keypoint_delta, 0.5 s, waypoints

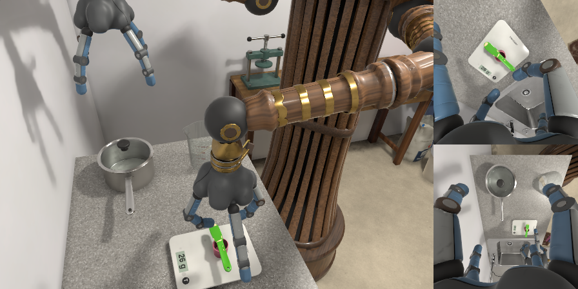R -251 356 748, 0 100 0, 87 0 -50, 195, tips 0 -110 179, 109 0 179, 0 109 179, -109 0 179. L 20 601 468, 0 100 0, 96 0 26, 46, tips 0 33 163, 146 0 157, 0 -33 162, -146 0 157. Camera 783, 0 62 78, 100 0 0

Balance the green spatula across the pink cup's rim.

done
